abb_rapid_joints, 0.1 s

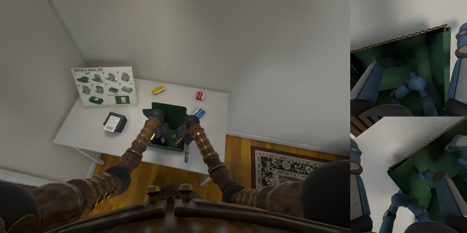R joints -41 -1 24 81 6 -77 16, 506 -87 53, 3 10 -99, 100 0 3, 101, tips 0 -146 157, 45 1 182, 0 -26 114, -22 0 179. L joints -6 11 -17 62 4 -74 -52, 562 75 20, -1 0 -100, -28 96 0, 101, tips 0 146 157, 31 -3 178, 0 25 113, -19 0 178. Torso joints 714. Base. Camera 98 -2 1140, 48 -3 -88, -6 -100 0
T_ROB_R: MoveAbsJ [-41.3,-1.0,24.1,81.4,5.6,-77.0,16.3], vmax, fine, tool0;
T_ROB_R: g_MoveTo 100.6;
T_ROB_R: Set_thumb [0.0,-146.0,157.2];
T_ROB_R: Set_index [44.6,0.8,181.6];
T_ROB_R: Set_middle [-0.2,-25.7,113.7];
T_ROB_R: Set_ring [-22.1,-0.1,178.9];
T_ROB_L: MoveAbsJ [-6.5,11.4,-16.6,62.4,3.5,-73.6,-51.7], vmax, fine, tool0;
T_ROB_L: g_MoveTo 101.0;
T_ROB_L: Set_thumb [0.0,146.0,157.1];
T_ROB_L: Set_index [31.5,-2.7,178.4];
T_ROB_L: Set_middle [0.1,25.4,113.2];
T_ROB_L: Set_ring [-19.4,0.3,178.2];
Set_torso [714.0];
Set_base [0.0,0.0,0.0];

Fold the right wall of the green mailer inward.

T_ROB_R: MoveAbsJ [-40.6,-2.0,24.4,81.9,7.8,-76.0,0.7], vmax, fine, tool0;
T_ROB_R: Set_thumb [0.0,-146.1,157.1];
T_ROB_R: Set_index [42.6,-3.2,177.6];
T_ROB_R: Set_middle [-0.3,-25.4,113.1];
T_ROB_R: Set_ring [-22.0,-0.1,178.9];
T_ROB_L: MoveAbsJ [-6.7,11.6,-16.7,60.5,3.3,-71.7,-51.5], vmax, fine, tool0;
T_ROB_L: g_MoveTo 101.3;
T_ROB_L: Set_thumb [0.0,145.7,156.5];
T_ROB_L: Set_index [32.2,-4.1,180.1];
T_ROB_L: Set_middle [0.2,24.7,113.5];
T_ROB_L: Set_ring [-28.2,-0.6,182.7];
Set_torso [712.8];
Set_base [-0.1,-0.1,0.0];
